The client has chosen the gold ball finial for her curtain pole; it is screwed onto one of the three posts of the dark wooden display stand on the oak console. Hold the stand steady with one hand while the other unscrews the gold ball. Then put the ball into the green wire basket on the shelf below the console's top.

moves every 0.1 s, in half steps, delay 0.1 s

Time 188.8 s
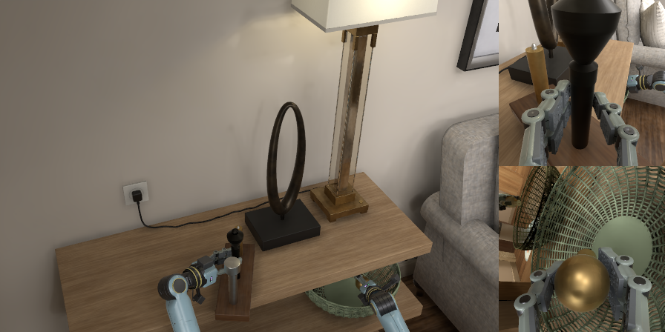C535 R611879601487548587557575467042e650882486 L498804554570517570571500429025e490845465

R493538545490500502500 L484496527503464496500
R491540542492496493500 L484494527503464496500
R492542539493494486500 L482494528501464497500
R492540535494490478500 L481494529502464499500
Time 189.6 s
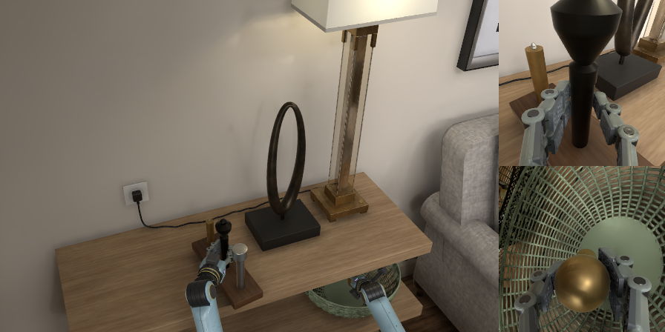C535 R608895617489559580569562464042e641874499 L489804565520517596598500480025e503854466

R493530514495482471500 L473494526504462498500
R494528512495482471500 L472494524504464498500
R494528510494482474500 L471494523504464498500
R494526510495484476500 L472494520502466499500
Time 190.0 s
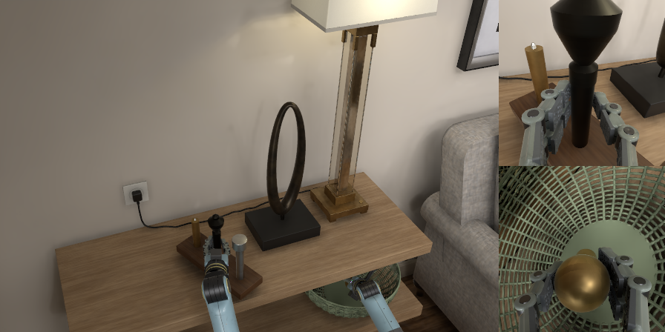C535 R607901619492563577585545473042e638871503 L483804570492518598600500508025e512854470

R494524510495484476500 L473494517502468499500
R494524507494484478500 L476492516504470498500
R494524507494484478500 L480494514502470499500
R494520507493484481500 L483492510502472499500
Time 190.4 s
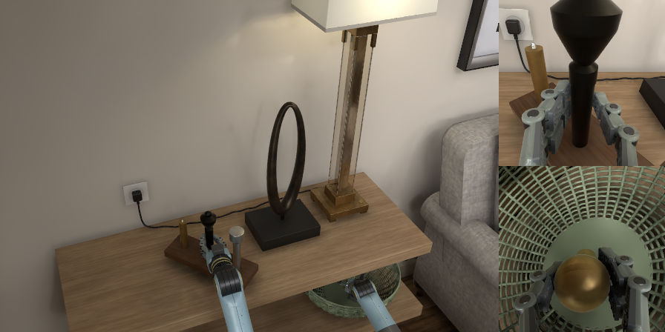C535 R606906620494568574594528482042e635868506 L478804574468518593595499532025e520852474

R494520507493486481500 L485492510503476501500
R494520507493486481500 L488496508503478501500
R494520505492488484500 L490502507502480499500
R494518505491488486500 L494508505502486499500
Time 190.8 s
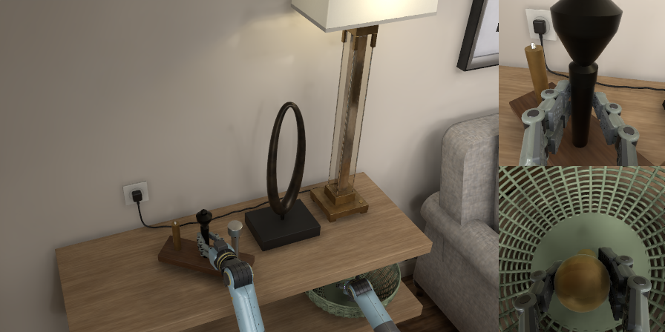C535 R605910621497572570599512492042e633865508 L475804576451518585587500550025e526849476

R494518505491488486500 L497514504
R494516507492490488500 L499520503503498501500
R494514507493492490500 L499516503503498501500
R496514506495496494500 L499510503
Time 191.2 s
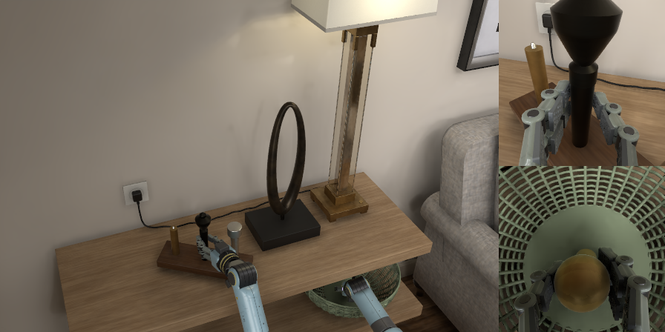C535 R604912620499576565600502499042e630861511 L474808576446518582583499555025e529850476

R498516505496498497500 L499504503
hold
hold
R498516505496500502522 L500506504500498504533
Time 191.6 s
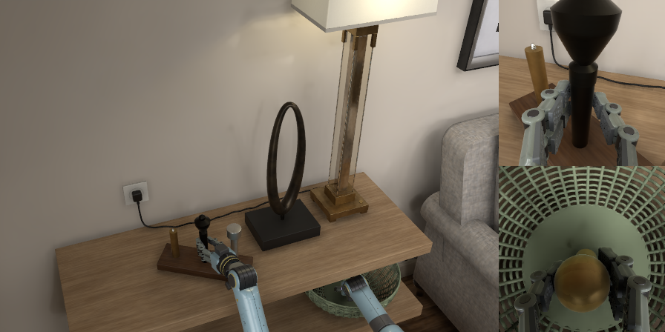C535 R604912621500577564600499501042e629860513 L474810576445518582583499556025e529851475

hold
L500504504501500502500
hold
L500512504
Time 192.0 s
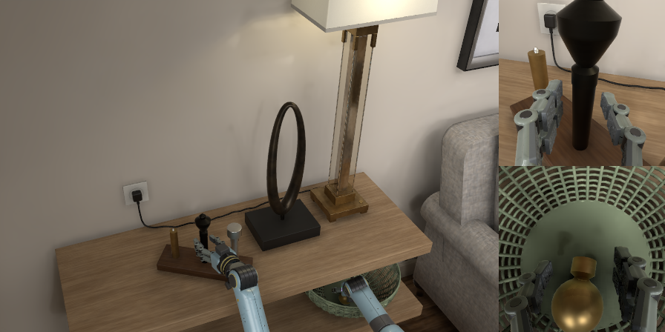C535 R604913620500578563600499501069e629859513 L474809576445516582583500556050e529851475

hold
R498504510503500501500 L501506502
R498500510504502503500 L504504498
R500492509505508511500 L508502483
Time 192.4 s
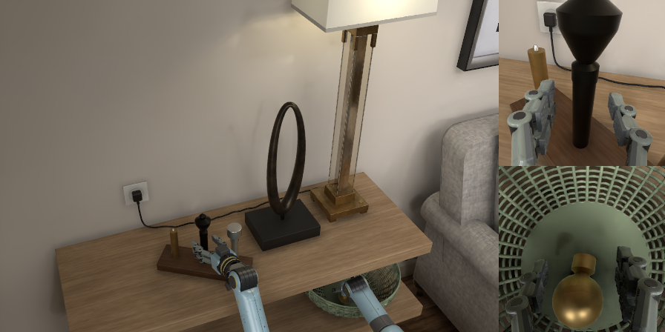C535 R604913620500577564600500500072e629860512 L474810575445516582583501556059e529852475

R502482508511514519500 L509498467501500497500
R504476505516520528500 L502492448502504495500
R506472504514524535500 L486488429501508493500
R505470502513528541500 L471486416500510496500
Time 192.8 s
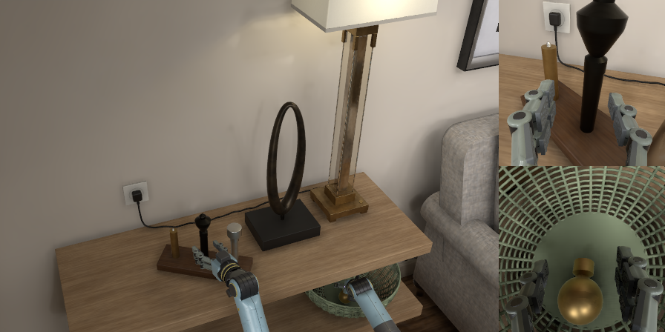C535 R605907620496571570598517488072e633865508 L475808566447517583584498554059e531856472

R506468499512530545500 L463486413499510498500
R508464494512532548500 L466486423496510502500
R507460488510530549500 L475490439495510504500
R506454480510528549500 L484494461497506504500
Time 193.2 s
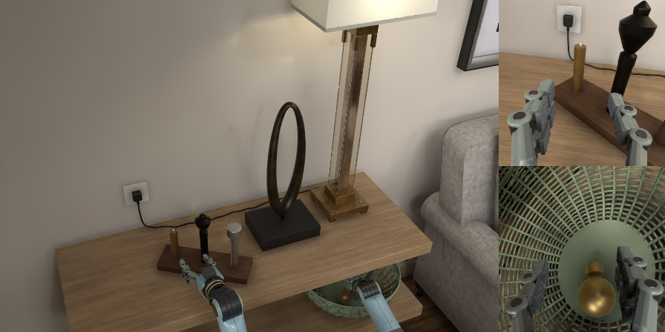C535 R607898618491562578581550470072e638872502 L468804547454518587588498547059e518862465

R509448467509526547500 L492500484497502504500
R513444452510518535500 L496502497
R513442439512508516500 L499504503500500500500
R513442430515498495500
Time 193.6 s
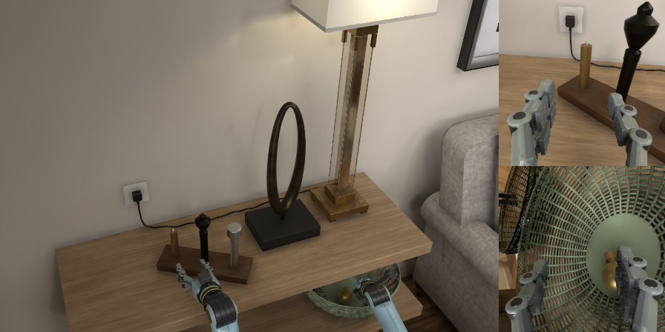C535 R609885608487552584557574463072e645878493 L466803543456518588589501545059e511863462

R516448426518488474500
R517458428518482458500
R516464435518480449500
R516466439516480444500
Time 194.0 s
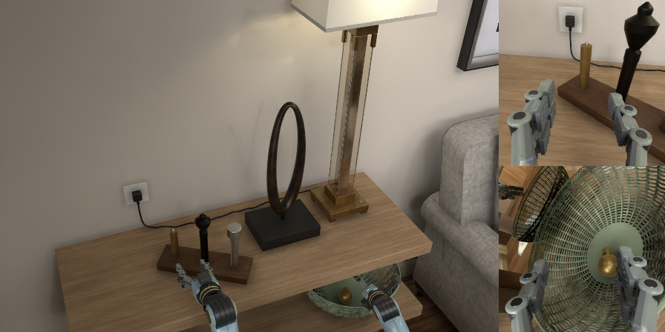C535 R612873592489543589574564478072e651885480 L466803543456518588589500545059e511863462

R516470441515480442500
R517470443516482444500
R516470446515484447500
R514472454512486455500
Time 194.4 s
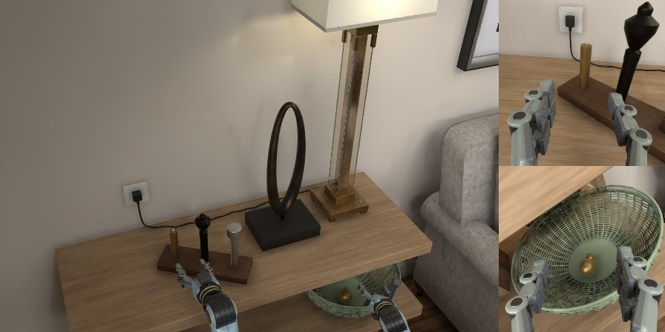C535 R615865578492536593595531496072e654888469 L466803543456518588589500545059e511863462

R511480466509490467500
R508490480506494480500
R505500496502496490500
hold
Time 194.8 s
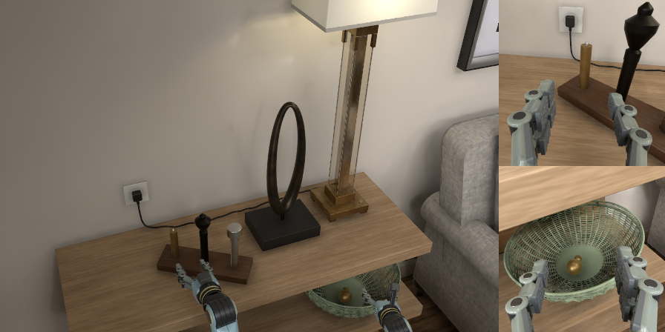C535 R617860570494533594599510503072e655889463 L466803543456518588589500545059e511863462

hold
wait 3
R500508504
L498506505
hold
